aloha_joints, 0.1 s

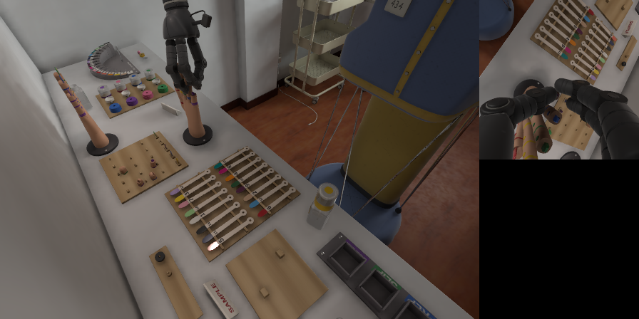R joints 113 64 -104 124 -65 16 118, 655 -255 1000, 13 41 -91, 78 52 34, 4, tips 0 -15 174, 15 3 173, -15 22 178. Torso joints 614. Base. Camera 853 332 1365, -32 -58 -75, -85 53 -5
[1.966, 1.122, -1.810, 2.164, -1.134, 0.287, 2.064, 0.03, 0.000, -0.015, 0.174, 0.015, 0.003, 0.173, -0.015, 0.022, 0.178, 0.614, 0.000, 0.000, 0.000]

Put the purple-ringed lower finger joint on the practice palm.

[2.026, 1.111, -1.803, 2.151, -1.167, 0.350, 2.053, 0.07, 0.000, -0.017, 0.176, 0.015, 0.015, 0.177, -0.015, 0.018, 0.178, 0.615, 0.000, 0.000, 0.000]
